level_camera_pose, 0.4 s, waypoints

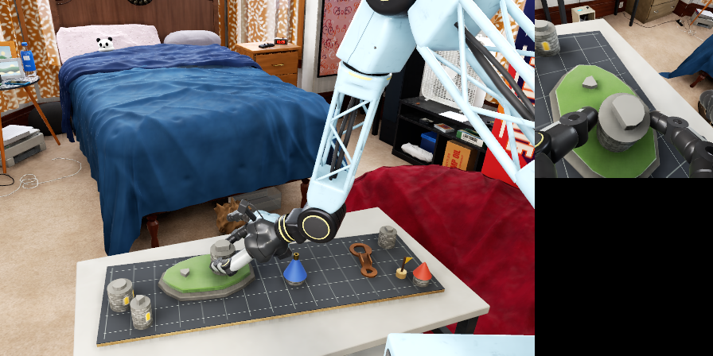R -86 621 845, -73 58 35, 32 -17 93, 56, tips 0 -42 176, 30 95 176, 0 38 178, -30 95 176. Camera 706, 1 45 89, 100 -2 0
R479655461427558535532483593056t500500500i500500500m500500500r500500500

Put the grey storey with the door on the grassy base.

R480653461427558536532482593065t500494500i500505498m500505500r500505498
